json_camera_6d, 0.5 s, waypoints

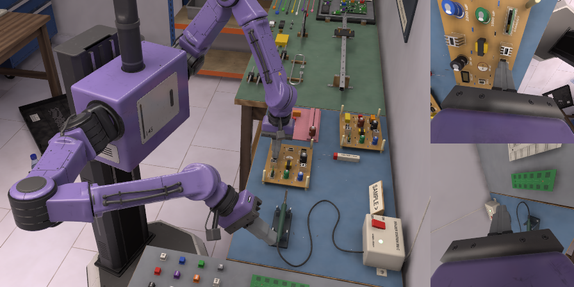R 124 210 1041, 75 61 24, -62 52 58, 0. L 192 29 1465, 1 80 60, -97 -14 19, 0. Base. Camera 1748, -1 -80 -60
{"right": {"position": [0.124, 0.210, 1.041], "rotation": [-0.232, 0.589, -0.774, -0.619, 0.525, 0.584], "gripper": 0.000}, "left": {"position": [0.192, 0.029, 1.465], "rotation": [-0.234, 0.587, -0.775, -0.972, -0.136, 0.190], "gripper": 0.000}, "base": [0.000, 0.000, 0.000]}

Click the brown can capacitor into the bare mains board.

{"right": {"position": [0.123, 0.210, 1.041], "rotation": [-0.234, 0.588, -0.774, -0.618, 0.525, 0.585], "gripper": 0.000}, "left": {"position": [0.245, -0.033, 1.483], "rotation": [-0.214, 0.589, -0.779, -0.977, -0.122, 0.175], "gripper": 0.000}, "base": [0.000, 0.000, 0.000]}
